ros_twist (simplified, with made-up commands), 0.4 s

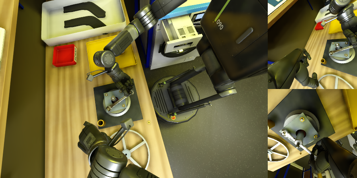R 431 58 110, -34 88 -32, -9 -37 -92, 0, tips 19 39 106, 19 52 107, 7 45 63, -10 43 56, -22 42 50. L 565 200 213, 0 0 -100, -70 71 0, 32, tips 15 -14 108, 16 -79 109, 6 -43 74, -10 -40 66, -22 -39 60. Base. Camera 412 222 710, -2 -31 -95, -97 23 -6

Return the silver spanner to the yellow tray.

right_twist: {linear: {x: -0.007, y: 0.006, z: 0.000}, angular: {x: 0.00, y: 0.00, z: -0.06}}
right_gripper: {position: 0.000}
right_thumb: {thumb_x: 0.000, thumb_y: 0.000, thumb_z: 0.000}
right_index: {index_x: 0.000, index_y: 0.000, index_z: 0.000}
right_middle: {middle_x: 0.000, middle_y: 0.000, middle_z: 0.000}
right_ring: {ring_x: 0.000, ring_y: 0.000, ring_z: 0.000}
right_little: {little_x: 0.000, little_y: 0.000, little_z: 0.000}
left_twist: {linear: {x: 0.000, y: 0.000, z: 0.000}, angular: {x: 0.00, y: 0.00, z: 0.00}}
left_gripper: {position: 0.022}
left_thumb: {thumb_x: 0.002, thumb_y: -0.022, thumb_z: -0.006}
left_index: {index_x: 0.001, index_y: 0.021, index_z: -0.005}
left_middle: {middle_x: 0.000, middle_y: 0.000, middle_z: 0.000}
left_ring: {ring_x: 0.000, ring_y: 0.000, ring_z: 0.000}
left_little: {little_x: 0.000, little_y: 0.000, little_z: 0.000}
cmd_vel: {linear: {x: 0.000, y: 0.000}, angular: {z: 0.000}}
